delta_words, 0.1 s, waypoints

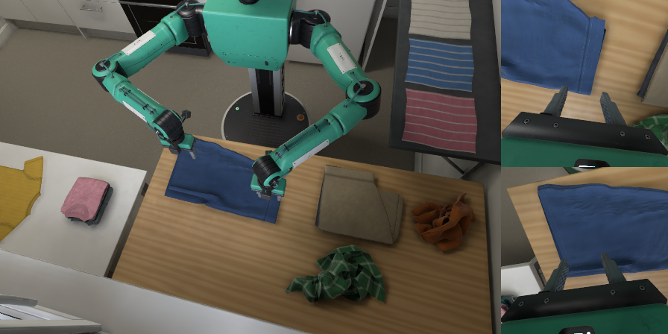R -351 1056 576, 0 100 -1, 97 0 -23, 60. L -33 1073 402, 0 100 -1, 97 0 -24, 60. Base. Camera 1984, -9 90 43, 100 9 0

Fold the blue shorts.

R right 9 up 11 away 21 tipaway 0 L right 15 up 5 away 10 tipaway 0 B500500500
